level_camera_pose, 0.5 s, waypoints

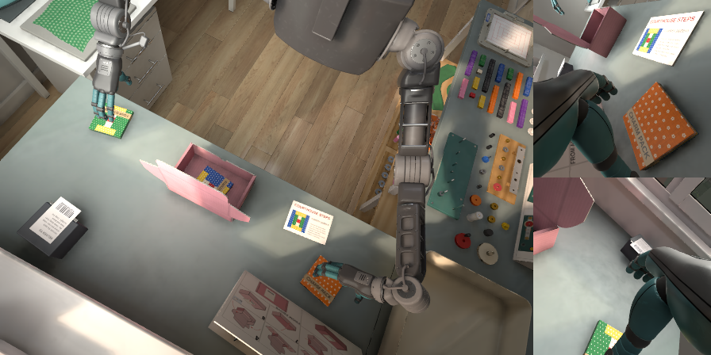R -329 858 541, -3 100 -6, -24 -7 -97, 96, tips 15 -22 117, 21 116 118, 4 116 119, -12 117 116. L 333 953 26, -24 94 -26, 77 2 -63, 96, tips 15 24 116, 21 -118 117, 4 -118 118, -12 -119 114. Base. Camera 1814, 12 93 34, 99 -13 0
R418715385497600494476493403096t500500500i500500500m500500500r500500500 L583738257476594474577502437096t500500500i500500500m500500500r500500500 B500500500

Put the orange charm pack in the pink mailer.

R418715386497600494476493403096 L579757262476594474577502436096t499500501i500501501m500501500
